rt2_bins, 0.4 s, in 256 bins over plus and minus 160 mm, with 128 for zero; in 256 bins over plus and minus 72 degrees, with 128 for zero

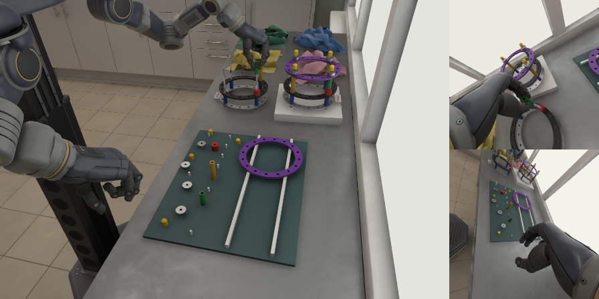R 368 -374 218, 0 0 -100, 57 82 0, 33, tips 14 23 125, 24 71 125, 6 71 126, -10 40 66, -21 39 59. L 499 322 169, 6 -3 -100, -97 -22 -5, 4, tips 15 -36 124, 24 -56 126, 7 -55 125, -10 -43 56, -22 -42 51. Base. Camera 675 -721 641, -22 76 -62, 97 24 -4

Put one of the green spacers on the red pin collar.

0 128 128 128 128 128 128 169 128 128 128 128 128 128 128 128 128 128 128 128 128 128 128 128 128 92 128 128 128 255 128 128 128 128 128 128 128 128 128 128 128 128 128 128 128 128 128 128
